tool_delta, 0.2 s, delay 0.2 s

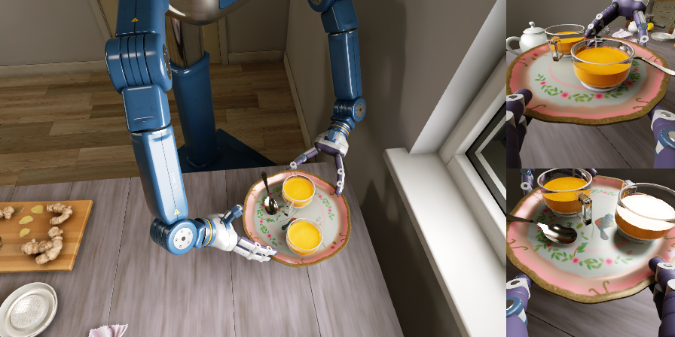R 2 746 381, 68 64 35, 48 -4 -87, 126, tips 0 -76 145, 12 74 147, -12 74 147. L 169 748 538, -47 41 -78, -84 5 53, 126, tips 0 75 146, 12 -74 147, -12 -74 146. Camera 880, 0 79 61, 100 0 0

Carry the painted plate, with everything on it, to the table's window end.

R532544492501500499500t500501500i500500500m500496501 L534457499499497502491t500498501m500511503
